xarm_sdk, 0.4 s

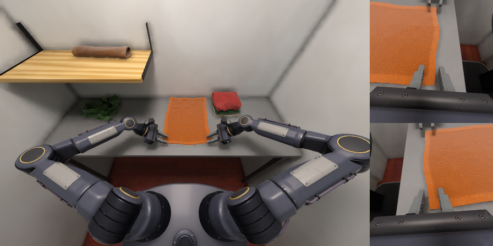R 419 -143 837, 0 74 -67, 100 0 0, 28. L 418 115 836, 0 -74 -67, -100 1 0, 29. Base. Head 0 52. Camera 48 0 1468, 61 0 -79, 0 -100 0
right.set_servo_cartesian([419.0, -142.7, 836.6, 179.8, -47.6, 90.1])
right.set_gripper_position(216)
left.set_servo_cartesian([418.3, 114.6, 836.4, -179.8, -47.7, -90.5])
left.set_gripper_position(227)
base.move(0.0, 0.0, 0.0)
head.move(0.0, 52.0)

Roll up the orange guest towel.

right.set_servo_cartesian([418.5, -142.5, 818.7, 179.8, -48.0, 89.9])
left.set_servo_cartesian([417.9, 114.9, 819.2, -179.7, -48.0, -90.5])
base.move(0.1, 0.1, 0.0)
head.move(0.1, 51.9)
